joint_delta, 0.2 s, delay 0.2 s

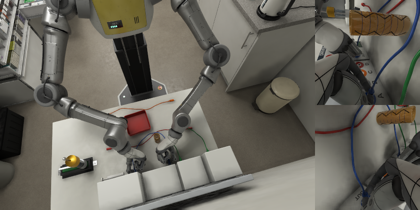R joints 50 35 -69 85 31 -44 -41, 760 -126 928, 72 -30 -62, 1 91 -42, 0, tips 18 38 122, 19 60 123, 7 48 68, -11 47 60. L joints 52 33 -81 76 1 -13 7, 760 39 930, 77 2 -64, -3 100 0, 2, tips 17 -34 123, 20 -55 123, 7 -49 68, -11 -46 60. Torso joints 874. Base. Camera 870 1 1811, -44 7 -90, 25 97 -5

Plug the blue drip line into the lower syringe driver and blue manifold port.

R509492497476517512487500t504534481i507471478r500500500 L510491494475512517497498t506464481i507528477m500500499r500500501 B500500500
